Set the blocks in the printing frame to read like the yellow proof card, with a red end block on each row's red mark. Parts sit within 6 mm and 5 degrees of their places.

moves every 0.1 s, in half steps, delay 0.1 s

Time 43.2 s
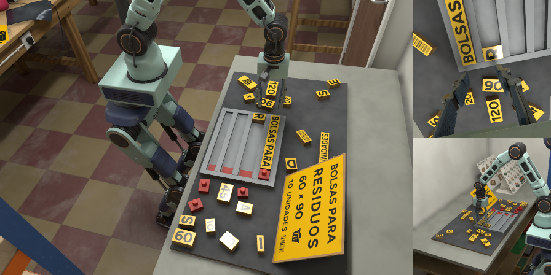C548 R545694460500600498402501520060e484563477

R606500563498480497500
R609500563499480498500
R606500558497480499500
R607500560496478498500
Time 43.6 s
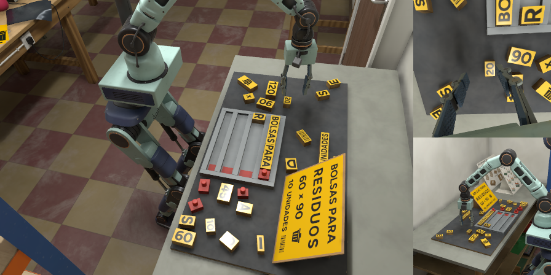C548 R569694473500600497400501505060e497573481

R609500563498478497500
R608500562499480498500
R602502556499482498500
R592504551498484497500
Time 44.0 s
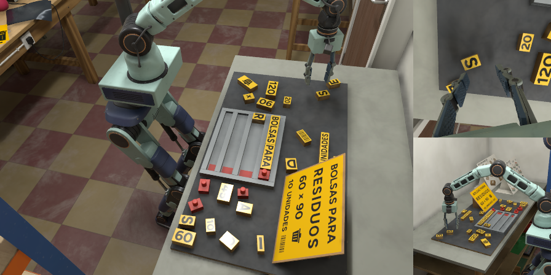C548 R593694487500600495401500489060e511590487

R575506540498486497500
R552510526498490497500
R529512512
R512504504501498497500
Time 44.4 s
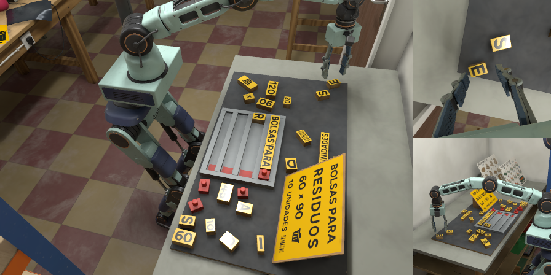C548 R609696496501600493402500478060e522614494

hold
hold
hold
R502514499
